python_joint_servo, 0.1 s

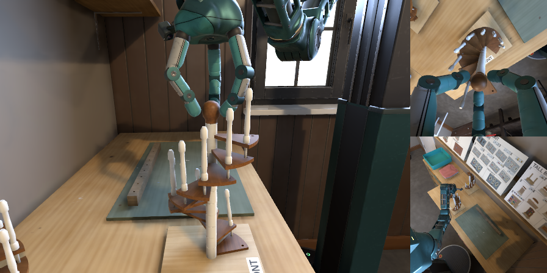R joints -51 42 82 -16 -83 -150, 453 436 281, -1 13 -99, -94 -33 -4, 33, tips 0 -25 152, 21 12 152, -21 12 152. Torso joints 830. Base. Camera 473 779 337, -3 -96 -28, -100 3 -1
arm.servo_j([-0.894, 0.727, 1.426, -0.279, -1.457, -2.610])
arm.gripper.move(0.033)
arm.move_thumb(0.000, -0.025, 0.152)
arm.move_index(0.021, 0.012, 0.152)
arm.move_middle(-0.021, 0.012, 0.152)
torso.move(0.830)
base.move(0.000, 0.000, 0.000)

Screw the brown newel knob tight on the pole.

arm.servo_j([-0.847, 0.719, 1.442, -0.076, -1.412, -2.855])
arm.gripper.move(0.025)
arm.move_thumb(0.000, -0.021, 0.152)
arm.move_index(0.017, 0.010, 0.152)
arm.move_middle(-0.017, 0.010, 0.152)
